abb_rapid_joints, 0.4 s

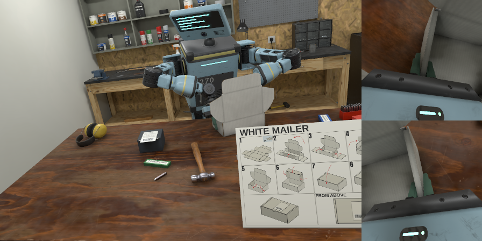R joints 119 32 -115 117 -124 66 -88, 505 -116 25, 48 4 -88, 6 -100 -1, 10. L joints 109 32 -104 120 -130 81 -81, 489 114 27, 51 4 -86, 8 -100 0, 9. Torso joints 453. Base. Camera 1823 -467 633, -92 11 -37, 18 97 -15
T_ROB_R: MoveAbsJ [119.3,32.0,-114.8,116.6,-123.8,66.0,-87.6], vmax, fine, tool0;
T_ROB_R: g_MoveTo 9.7;
T_ROB_L: MoveAbsJ [109.3,32.2,-103.7,119.7,-130.0,81.2,-81.1], vmax, fine, tool0;
T_ROB_L: g_MoveTo 9.2;
Set_torso [452.6];
Set_base [0.0,0.0,0.0];

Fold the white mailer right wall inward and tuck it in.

T_ROB_R: MoveAbsJ [119.3,32.0,-114.8,116.4,-123.7,65.8,-87.8], vmax, fine, tool0;
T_ROB_R: g_MoveTo 21.7;
T_ROB_L: MoveAbsJ [109.1,32.1,-103.8,119.6,-130.1,81.1,-81.1], vmax, fine, tool0;
T_ROB_L: g_MoveTo 22.2;
